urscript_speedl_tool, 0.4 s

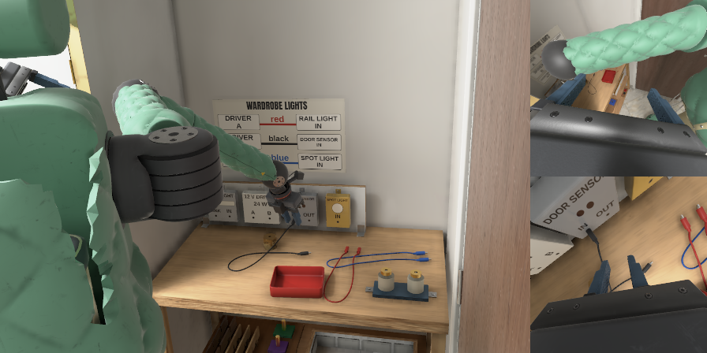R 34 794 1627, 24 92 32, 80 0 -60, 32. L -460 249 1139, 85 49 16, 0 32 -95, 110. Base. Camera 893, -3 36 93, 100 7 0

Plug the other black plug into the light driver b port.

speedl(in_tool([-0.068, 0.077, -0.010, -0.39, -0.11, 0.96]), a=5) # right
rq_move(181) # right
speedl(in_tool([-0.001, -0.001, 0.000, 0.00, 0.00, 0.00]), a=5) # left
rq_move(0) # left
set_base([0.000, 0.000, 0.000])
